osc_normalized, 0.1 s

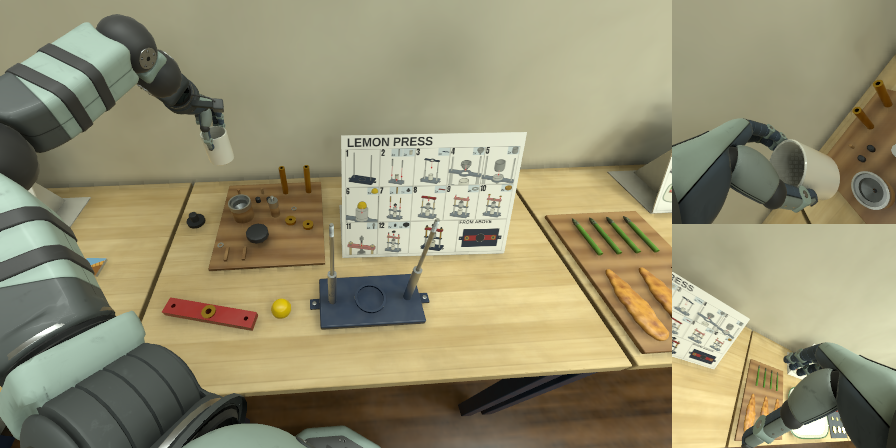R 519 -213 1375, 0 0 -100, 100 0 0, 81, tips 13 -10 103, 18 89 104, 3 90 105, -11 90 102. L 527 544 1105, 0 1 -100, -90 -43 0, 51, tips 13 -4 105, 20 -68 106, 5 -68 105, -8 -36 47. Base. Head 26 49. Camera 123 37 1478, 59 29 -76, 44 -90 0

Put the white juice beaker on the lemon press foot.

[0.000, 0.000, 0.000, 0.000, 0.000, 0.000, -1.00, 0.000, 0.000, 0.000, 0.000, 0.000, 0.000, 0.000, 0.000, 0.000, 0.000, 0.000, 0.000, -0.022, -0.142, -0.010, 0.002, -0.003, -0.019, 0.08, 0.000, 0.000, 0.000, 0.000, 0.000, 0.000, 0.000, 0.000, 0.000, 0.000, 0.000, 0.000, 0.000, 0.000, 0.000, 0.000, 0.000]
